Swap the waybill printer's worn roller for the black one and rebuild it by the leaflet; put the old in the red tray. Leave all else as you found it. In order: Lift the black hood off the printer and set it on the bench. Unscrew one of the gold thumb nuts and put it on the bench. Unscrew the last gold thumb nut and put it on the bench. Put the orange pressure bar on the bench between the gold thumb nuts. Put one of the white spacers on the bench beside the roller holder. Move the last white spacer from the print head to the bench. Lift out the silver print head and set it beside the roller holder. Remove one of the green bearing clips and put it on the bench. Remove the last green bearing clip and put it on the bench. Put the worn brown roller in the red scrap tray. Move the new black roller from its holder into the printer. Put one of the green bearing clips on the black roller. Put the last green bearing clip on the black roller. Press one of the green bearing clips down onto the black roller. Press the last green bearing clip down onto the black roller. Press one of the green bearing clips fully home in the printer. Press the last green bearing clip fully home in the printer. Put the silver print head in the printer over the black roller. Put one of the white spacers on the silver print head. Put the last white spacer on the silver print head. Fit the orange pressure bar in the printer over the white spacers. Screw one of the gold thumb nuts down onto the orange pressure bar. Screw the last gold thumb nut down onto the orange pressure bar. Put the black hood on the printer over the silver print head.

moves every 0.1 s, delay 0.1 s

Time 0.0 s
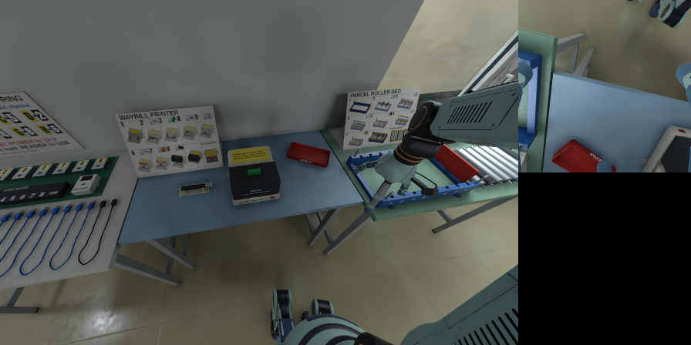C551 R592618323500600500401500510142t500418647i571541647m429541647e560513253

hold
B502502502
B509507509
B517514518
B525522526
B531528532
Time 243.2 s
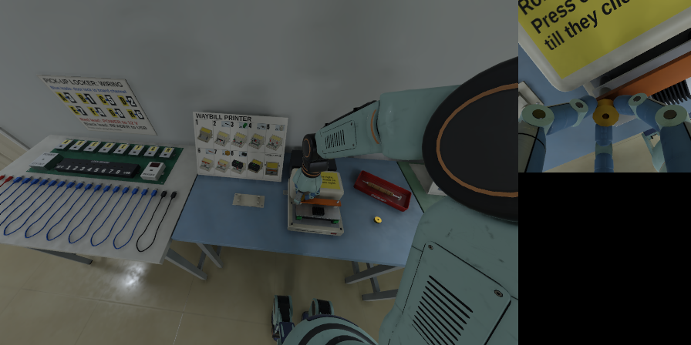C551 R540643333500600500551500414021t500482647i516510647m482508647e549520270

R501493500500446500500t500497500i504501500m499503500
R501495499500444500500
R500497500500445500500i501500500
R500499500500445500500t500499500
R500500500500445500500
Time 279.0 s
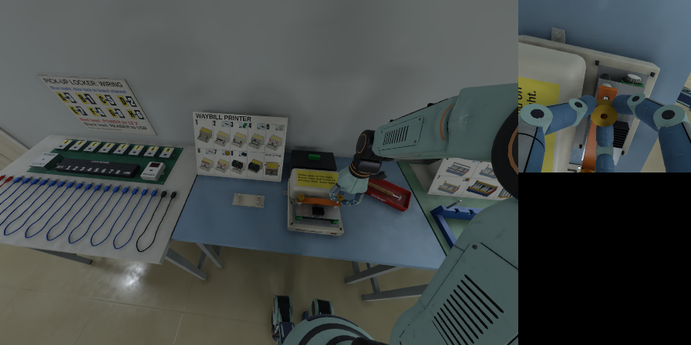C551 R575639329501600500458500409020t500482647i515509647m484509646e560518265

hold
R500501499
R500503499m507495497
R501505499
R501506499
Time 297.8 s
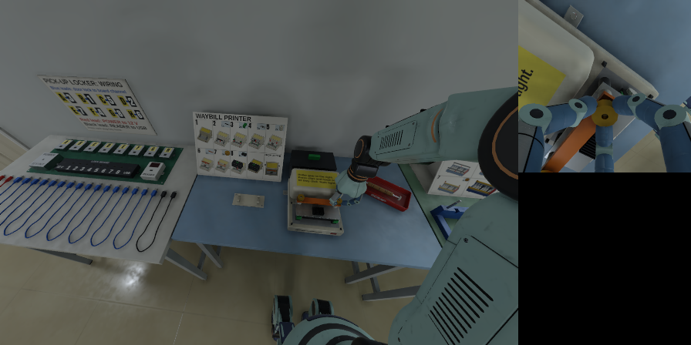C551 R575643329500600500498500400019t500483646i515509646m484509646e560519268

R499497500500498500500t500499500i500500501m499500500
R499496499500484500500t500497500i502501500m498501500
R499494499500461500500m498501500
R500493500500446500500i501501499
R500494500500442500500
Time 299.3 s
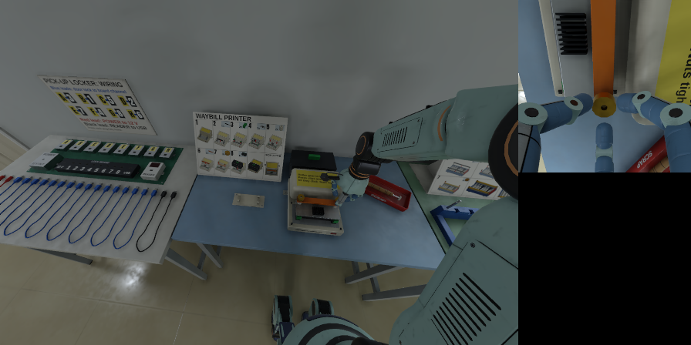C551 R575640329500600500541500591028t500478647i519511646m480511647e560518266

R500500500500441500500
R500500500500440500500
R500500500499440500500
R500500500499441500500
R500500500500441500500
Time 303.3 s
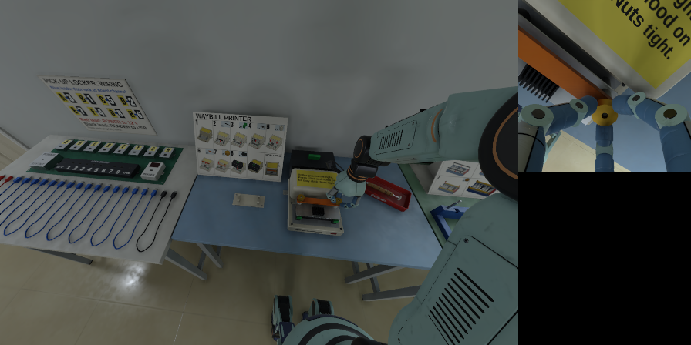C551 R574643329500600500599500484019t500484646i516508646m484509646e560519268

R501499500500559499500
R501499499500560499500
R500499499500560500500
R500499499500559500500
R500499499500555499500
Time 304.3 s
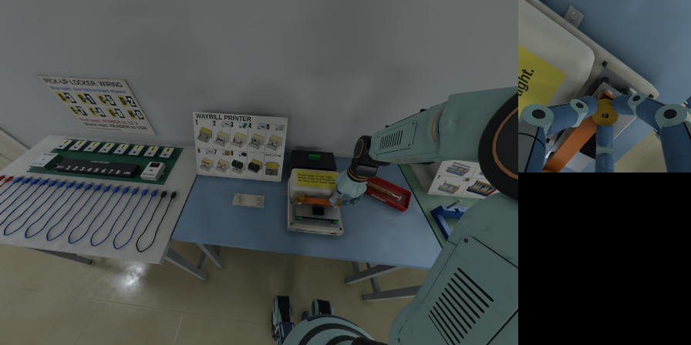C551 R574643329500600500498500400019t500484646i516509646m484509646e560519268

R500498499500498500500t500510495i486495493m513491493
R500497499500493500500t500503499i495499498m505497498
R499495499500474500500t500499500i501501500m499501500
R499493500500455500500t500497500i503501500m498502500
R500493500500446500500i503501500
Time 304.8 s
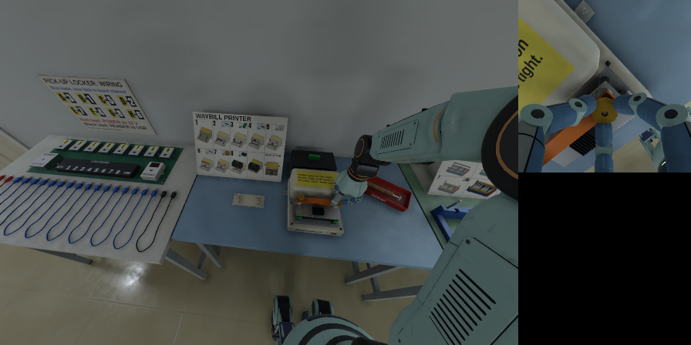C551 R574642329500600500535500406023t500481647i517510646m482510647e560519267

R500495500500446500500i502500500
R500497500499445500500t500498500i501501500
R500499500499445500500
R500500500500444500500t500498500
R500500500500445501500
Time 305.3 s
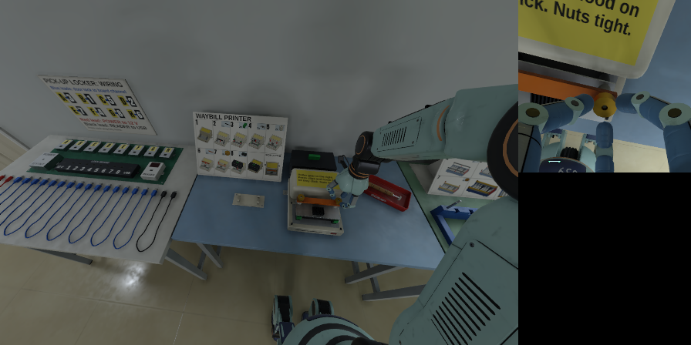C551 R574640329500600500598499482027t500479647i519511646m481511647e560518266

R500500500500445501500
R501501500500445500500i500500501
R500500500500445500500
R500500500500446500500
R500500500500445500500
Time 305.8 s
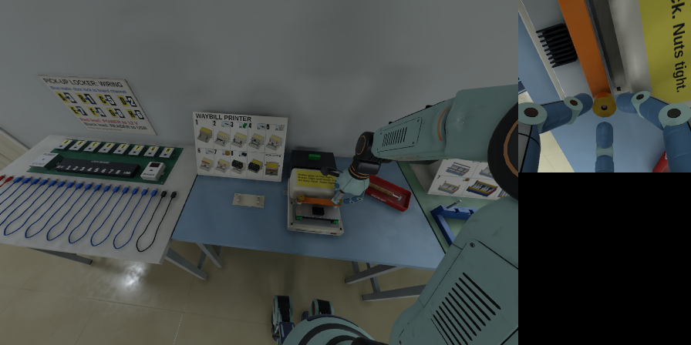C551 R575640329500600500566500575027t500478646i519511647m481511647e560518266

R500500500500445500500
R500500500500445500500
R500500500500445500500
R500500500499445500500
R500500500499445500500
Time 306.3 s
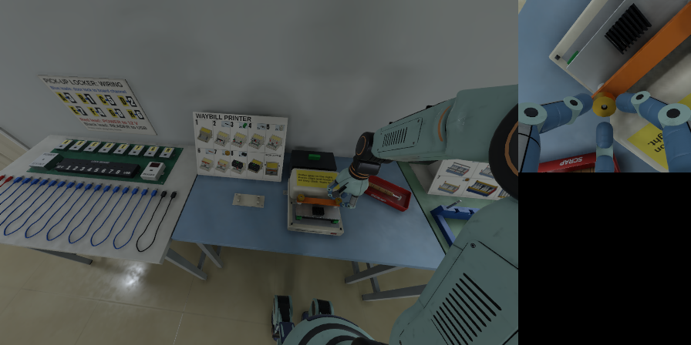C551 R575640329500600500469500595027t500478646i519511647m481511647e560518266

R500500500500444500500
R500500500500445500500
R500500500500445500500
R500500500500445500500
R500500500500444500500
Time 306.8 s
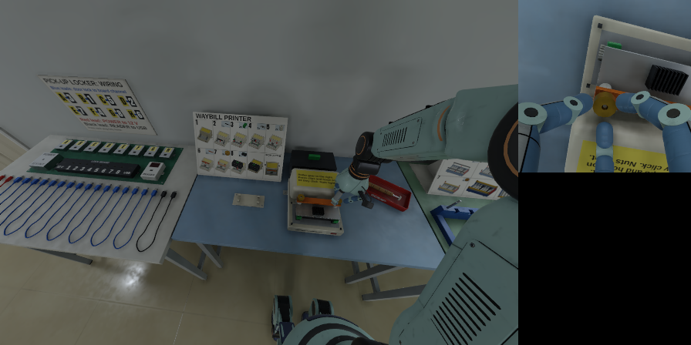C551 R575640329500600500402500521027t500478646i519511647m481511647e560518266

R500500500500445500500
R500503500500445500500
R500505500500444500500
R500506500500445500500
R500506500500449500500
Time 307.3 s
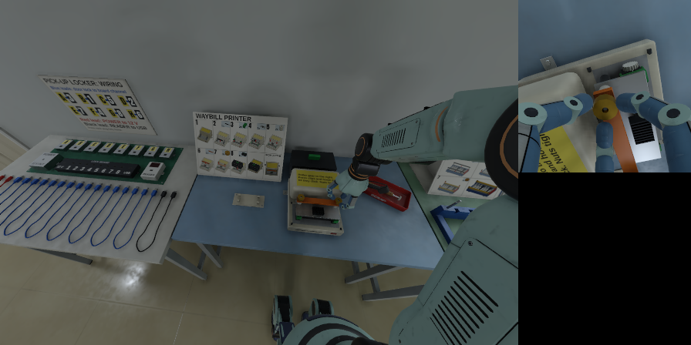C551 R575642329500600500432500426027t500478646i519511647m481511647e560519267

R500504500500468500500
R500501500500488500500
hold
hold
R500500500500502500500t500505500i495497500m505497500
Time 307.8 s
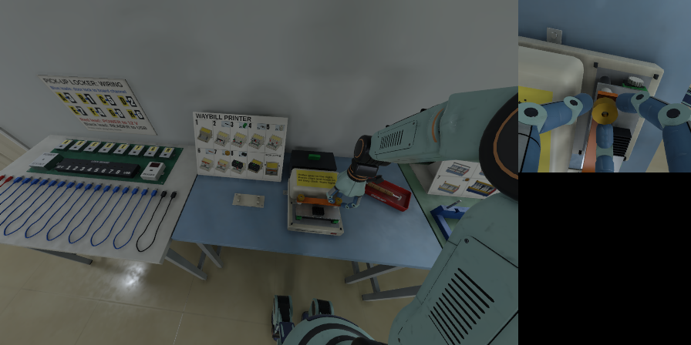C551 R575643329500600500457500410027t500478646i519511647m481511647e560519268

R500500500500507500500
R500500500500525500500t500505500i495497500m505497500
R500500500500544500500t500502499i495498498m504498498
R500500500500552500500t500508496i488495493m510493494
R500500500500554500500t500513493i482491489m516489489
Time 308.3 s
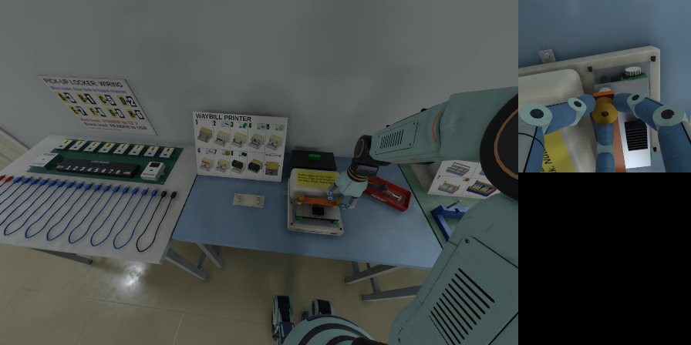C551 R575643328500600500415500447021t500481647i516508647m485510647e560519268

R500500500500554500500t500514493i481491489m517488489
R500500501500554500500t500513494
R500499501500554500500i481493490
R500499501500554500500
R500499501500554500500
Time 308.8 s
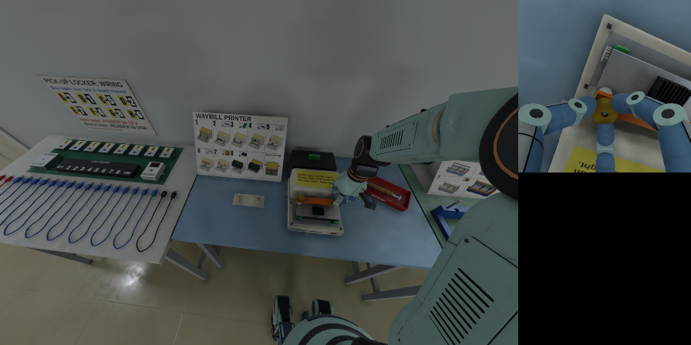C551 R575643328500600500410500544019t500482646i516507647m485509646e560519268

R500499501500554500500
R500499501500553500500i480494490
R500499501500554500500
R500499501500554500500
R500499501500552500500
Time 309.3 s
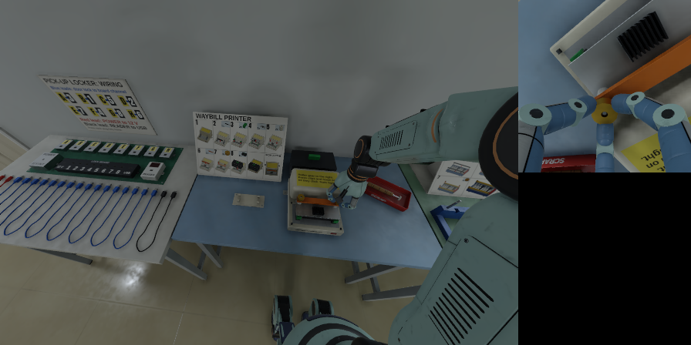C551 R574643328500600500491500600019t500482646i515507646m485509646e560519268

R501499500500544500500
R501499500500537500500
R500499500500534499500i480495490m516488490
R500499500500533499500
R501499500500533500500t500511495i483497492m513489492
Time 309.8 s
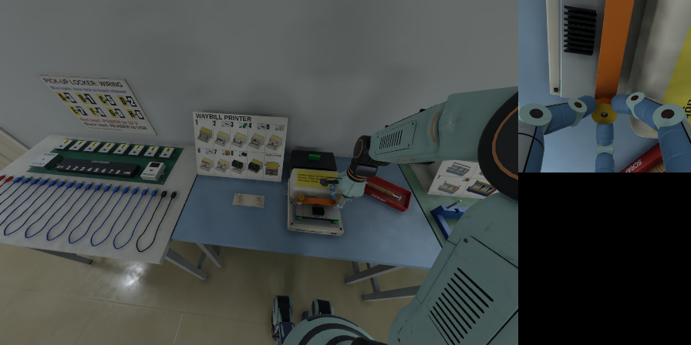C551 R574643328500600500559500580019t500482646i515508646m485509646e560519268

R501499500500533500500
R501499500500533500500i482496491m514489491
R501499500501533500500t500513494i480495490m516488490
R500499500501533500500
R500499500500533500500
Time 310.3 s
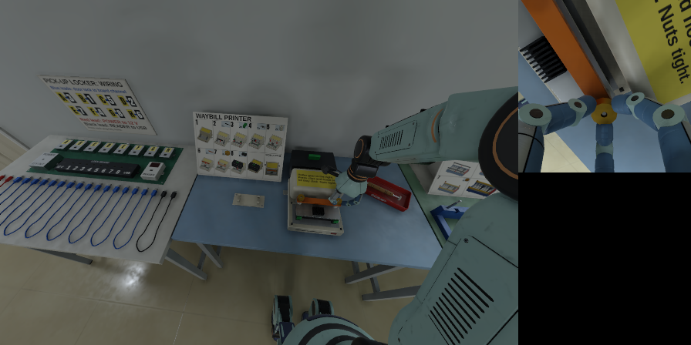C551 R574643329500600500595500531019t500482646i515507646m485509646e560519268

R500499500500533500500
R500499500500531500500
R500499500500524500500
R500499500500516500500i479497490m515486490
R500499500500512500500
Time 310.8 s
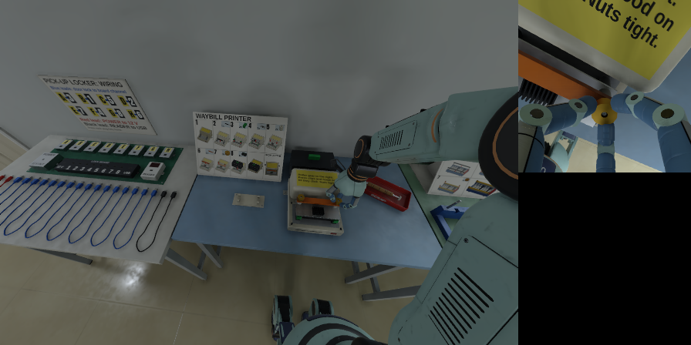C551 R574643329500600500599500483019t500483646i516506646m485510646e560519268

R500500500500496500500
Ri478498490m514484490
hold
hold
hold
R500500499500511500500
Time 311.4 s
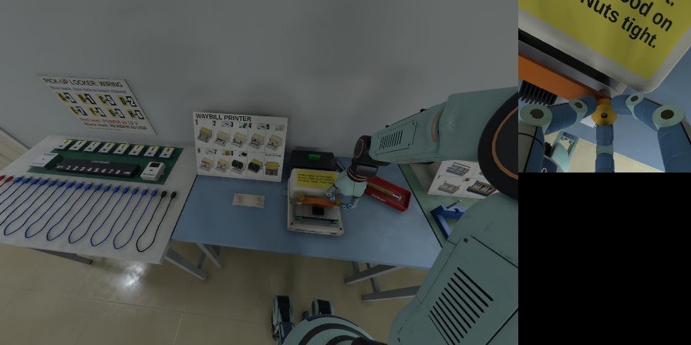C551 R574643329500600500599500487019t500483646i515507646m484509647e560519268

R500500499500521500500i480498490
R500500499500516500500
Ri479499490m515484489
hold
hold
